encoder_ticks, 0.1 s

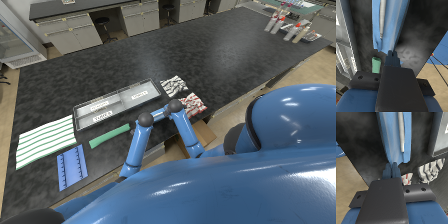R joints -7 -4 122 1 -98 -92, 465 -169 890, 35 5 -94, 93 14 35, 7. L joints -39 5 112 -15 -103 -48, 442 -3 887, 34 5 -94, -93 -13 -35, 2. Torso joints 680. Base. Head -21 59. Camera 93 -24 1590, 48 -19 -86, -36 -93 0
1973,2005,3440,2055,933,1006,7,1605,2105,3322,1874,879,1501,2,680,0,0,2048,1806,2719

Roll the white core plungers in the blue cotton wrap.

1975,2024,3440,2060,955,1006,6,1613,2120,3323,1846,894,1483,1,680,0,0,2048,1806,2719
